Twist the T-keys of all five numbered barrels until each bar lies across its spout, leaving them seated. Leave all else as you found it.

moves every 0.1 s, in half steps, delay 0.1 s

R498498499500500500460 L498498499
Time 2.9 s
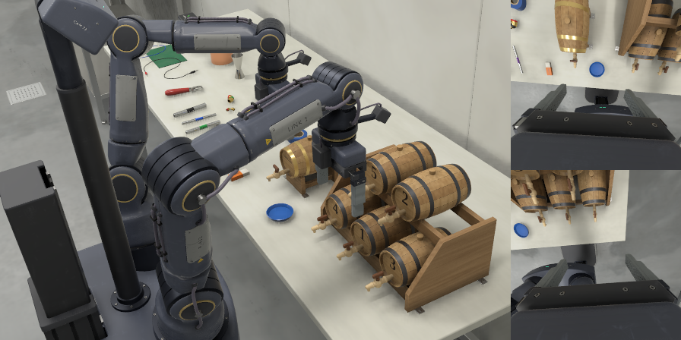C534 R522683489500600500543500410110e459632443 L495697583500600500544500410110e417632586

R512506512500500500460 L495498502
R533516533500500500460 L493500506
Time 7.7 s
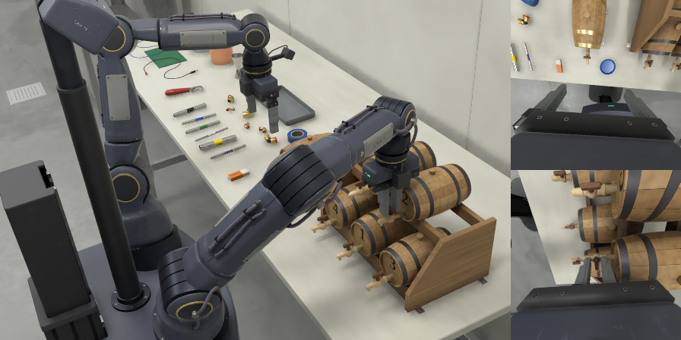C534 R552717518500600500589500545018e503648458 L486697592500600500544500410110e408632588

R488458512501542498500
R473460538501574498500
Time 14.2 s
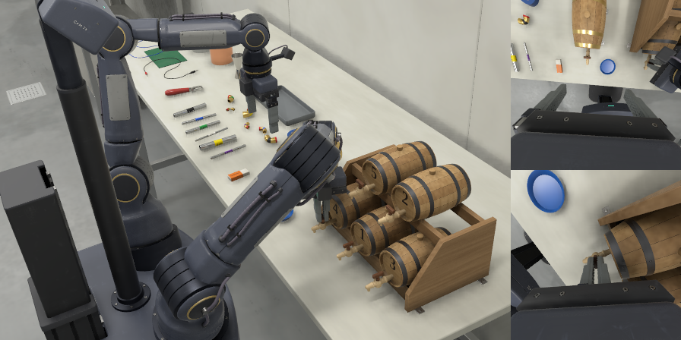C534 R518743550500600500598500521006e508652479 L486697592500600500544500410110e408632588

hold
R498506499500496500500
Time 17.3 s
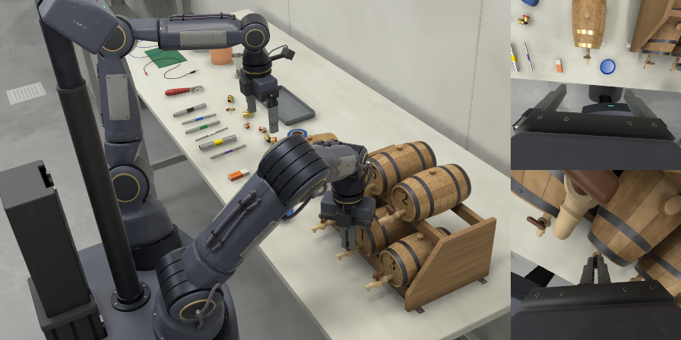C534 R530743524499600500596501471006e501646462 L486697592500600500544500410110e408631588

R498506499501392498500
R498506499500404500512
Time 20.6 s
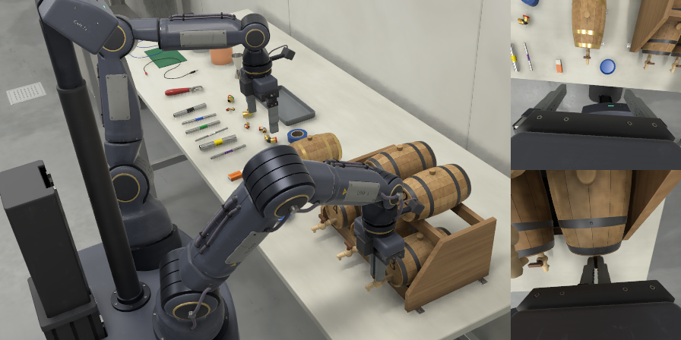C534 R542743498500600500554500416006e495644451 L486697592500600500544500410110e408631588

R498502499500386500500
R498504499500384500500
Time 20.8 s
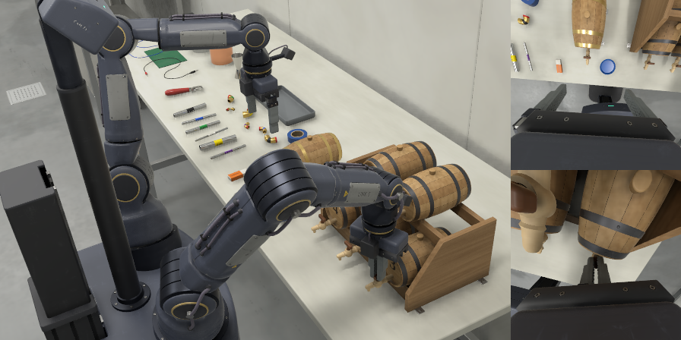C534 R542743498500600500582500443006e495644449 L486697592500600500544500410110e408631588

R498504499500386500500
R498506499500392500500e514518480
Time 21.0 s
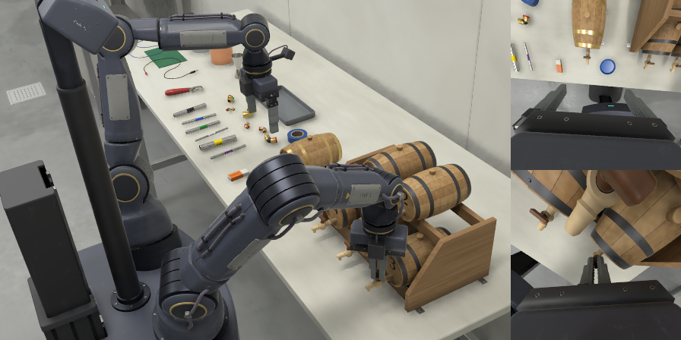C534 R542743498500600500598500481006e496646447 L486697592500600500544500410110e408631588

R498506499500406500512
R498506499500442500500
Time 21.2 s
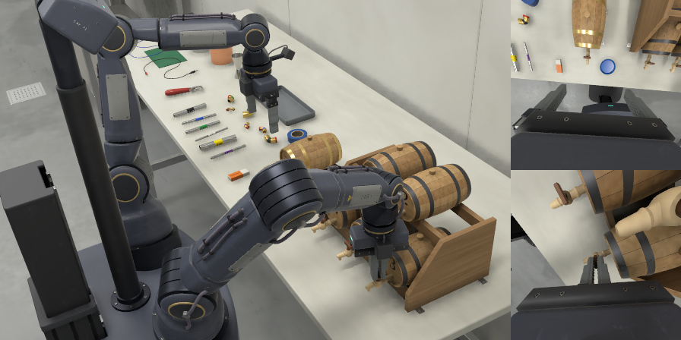C534 R542743498500600500598500521006e497647446 L486697592500600500544500410110e409631588

hold
R498506499500496500500
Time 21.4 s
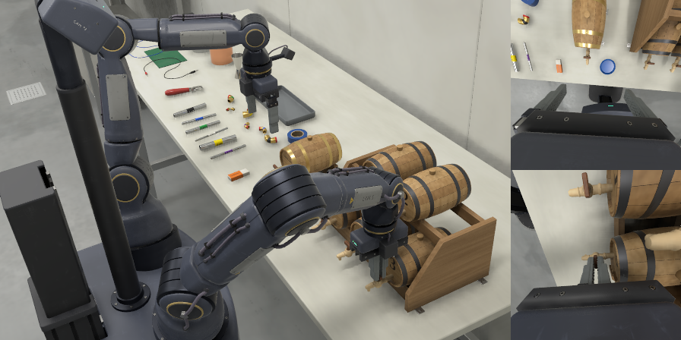C534 R542743498500600500590500545006e498648444 L486697592500600500544500410110e409632588

hold
hold
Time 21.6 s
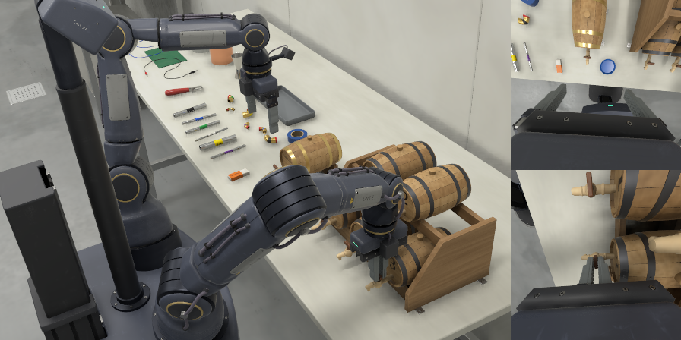C534 R542744498500600500589500545018e499649444 L487697592500600500544500410110e409632588

hold
hold
hold
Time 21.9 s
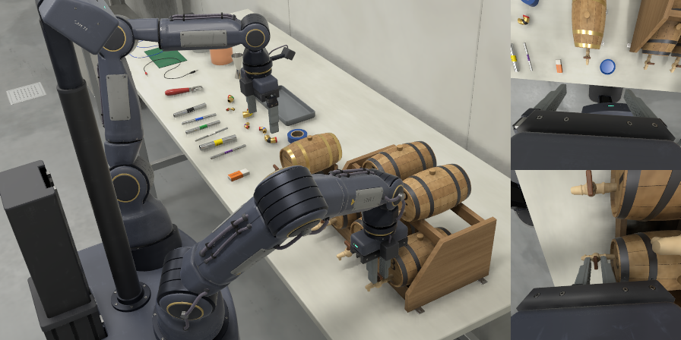C534 R542744498500600500589500545018e498649444 L487697592500600500544500410110e408632588

hold
hold
R497498501
hold
hold
R497500501
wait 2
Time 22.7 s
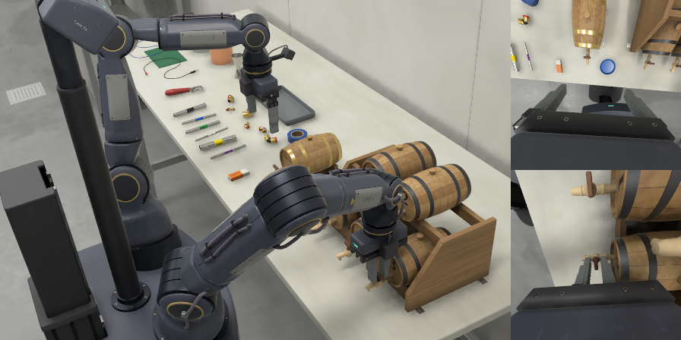C534 R542744498500600500589500545018e498649444 L487697592500600500544500410110e408632588

R495474497
R489448495500500500540
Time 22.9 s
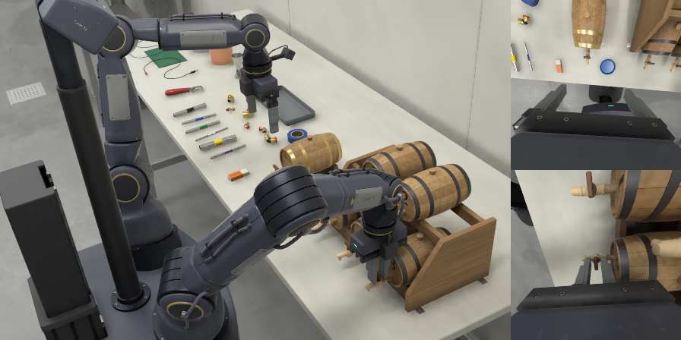C534 R542744498499600500589500545018e499649444 L487697592500600500544500410110e408632588

R473430487501500498540
R454428480500500500540
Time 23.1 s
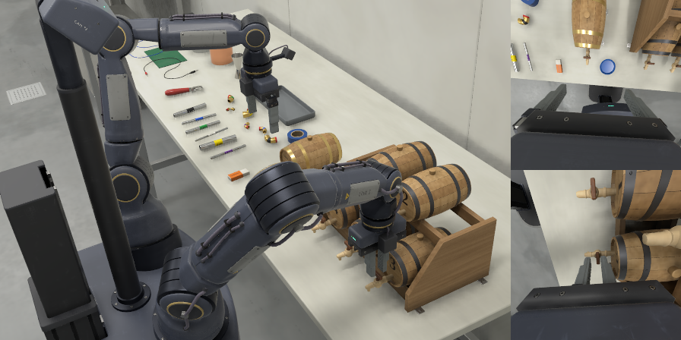C534 R541738497500600500589500545018e495646444 L487697592500600500544500410110e408632588

R437438470500500500540
R431452467500500500540
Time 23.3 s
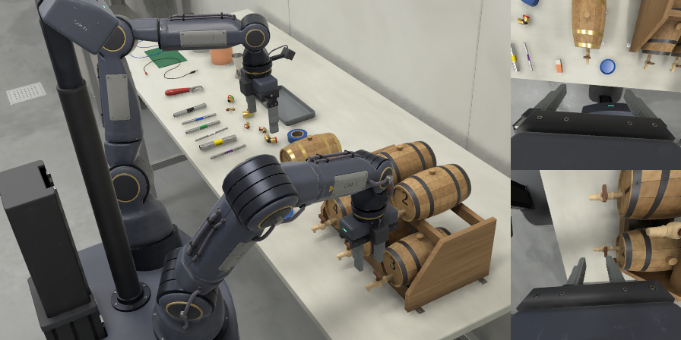C534 R536730495500600500589500545045e487642443 L486697592500600500544500410110e408632588

R439468471500500500540
R454482480499500502540
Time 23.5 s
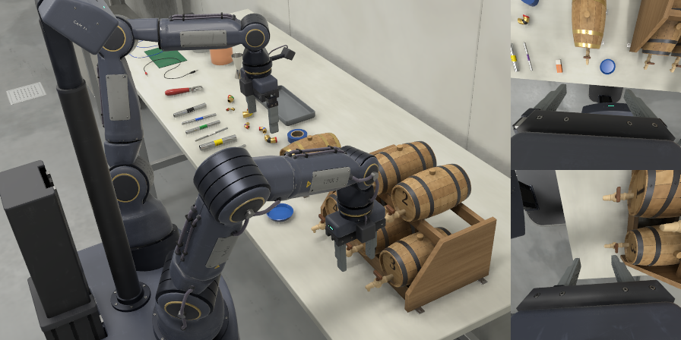C534 R527725490501600500589499545069e473636442 L486697592500600500544500410110e409632588

R476494491499500502540
R491498496499500502527
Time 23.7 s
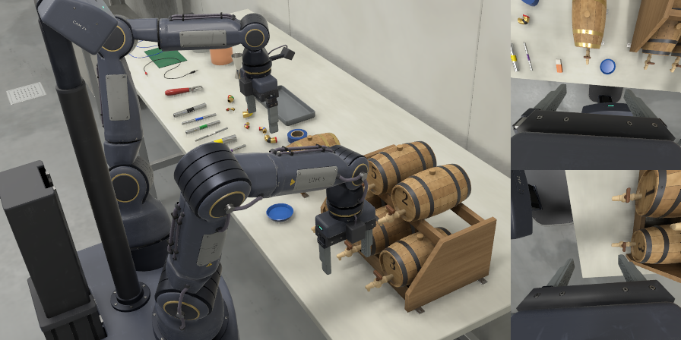C534 R524724489500600500589500545091e471635442 L486697592500600500544500410110e409632588

hold
hold
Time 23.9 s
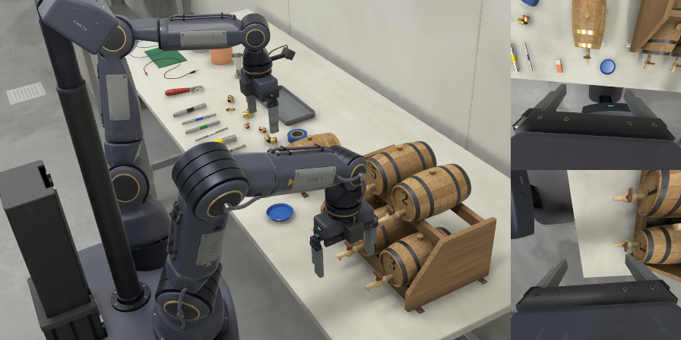C534 R524724489500600500589500545110e470634442 L487697592500600500544500410110e409632588

hold
hold
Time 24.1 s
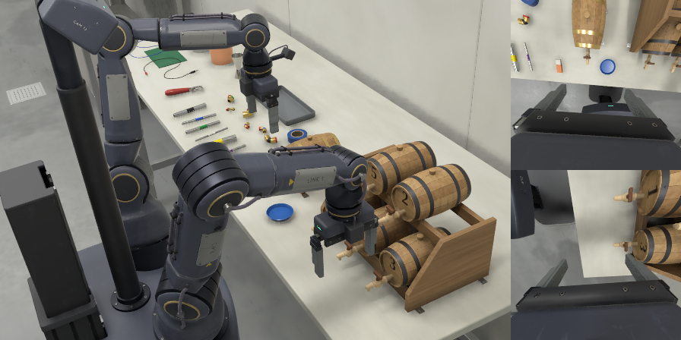C534 R524724489500600500589500545110e470634442 L487697592500600500544500410110e409632588

hold
hold
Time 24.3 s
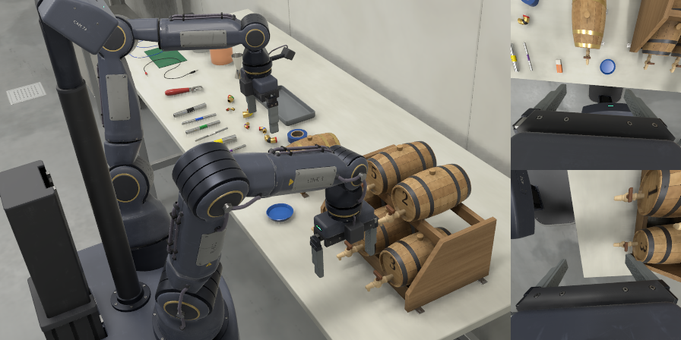C534 R524724489500600500589500545110e470634442 L487697592500600500544500410110e409632588

hold
hold
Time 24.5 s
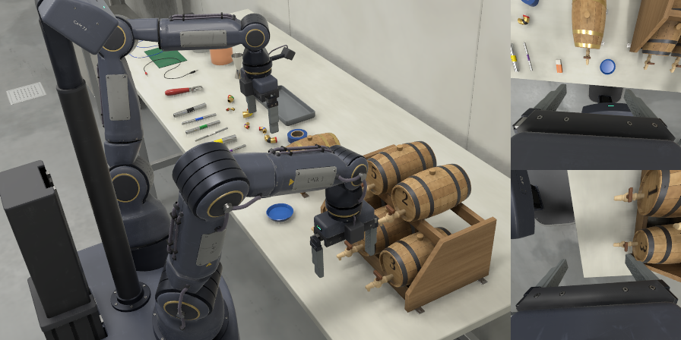C534 R524724489500600500589500545110e470634442 L487697592500600500544500410110e409632588

hold
hold
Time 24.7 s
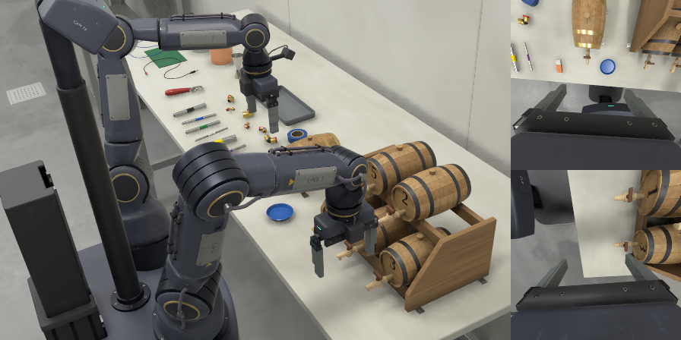C534 R524724489500600500589500545110e470634442 L487697592500600500544500410110e409632588

done
